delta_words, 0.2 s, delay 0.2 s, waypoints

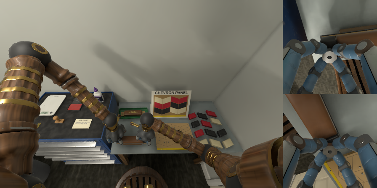R 32 796 280, 0 100 0, 94 0 35, 22, tips 0 -21 178, 21 0 177, 0 21 177, -21 0 177. L -177 795 277, 0 100 -1, 79 0 61, 23, tips 0 21 178, 22 1 177, 1 -21 177, -21 0 177. Base. Camera 886, 0 73 68, 100 0 0

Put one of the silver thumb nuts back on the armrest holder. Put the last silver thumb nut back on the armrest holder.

R down 1 ccw 2 close 14t500500500i499500500m500499500r501500500 L down 1 ccw 3 close 13t500499499i499500500m500501500r501500500 B501500500
